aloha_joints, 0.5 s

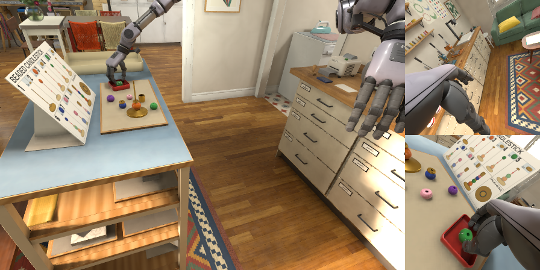R joints -6 36 53 72 -21 -38, 313 -597 57, 0 0 -100, 98 -18 0, 34, tips 16 21 125, 23 71 126, 5 69 125, -12 43 56, -28 40 51. L joints 22 22 85 23 -70 -2, 593 424 333, 0 0 -100, -100 0 0, 96, tips 15 12 123, 26 -105 124, 5 -106 125, -16 -106 122, -40 -102 103. Torso joints 786. Base. Camera 1092 346 542, -72 -38 -58, -51 86 6
[0.384, 0.392, 1.478, 0.404, -1.224, -0.038, 1.00, 0.015, 0.012, 0.123, 0.026, -0.105, 0.124, 0.005, -0.106, 0.125, -0.016, -0.106, 0.122, -0.040, -0.102, 0.103, -0.109, 0.631, 0.919, 1.265, -0.372, -0.658, 0.35, 0.016, 0.021, 0.125, 0.023, 0.071, 0.126, 0.005, 0.069, 0.125, -0.012, 0.043, 0.056, -0.028, 0.040, 0.051, 0.786, 0.000, 0.000, 0.000]

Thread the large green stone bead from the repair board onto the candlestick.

[0.385, 0.392, 1.477, 0.403, -1.223, -0.038, 1.00, 0.015, 0.012, 0.123, 0.026, -0.105, 0.124, 0.005, -0.106, 0.125, -0.016, -0.106, 0.122, -0.040, -0.102, 0.103, -0.180, 0.664, 1.128, 1.354, -0.551, -0.928, 0.60, 0.016, 0.011, 0.125, 0.024, 0.083, 0.126, 0.005, 0.083, 0.125, -0.012, 0.040, 0.065, -0.027, 0.038, 0.059, 0.786, 0.000, 0.000, 0.000]
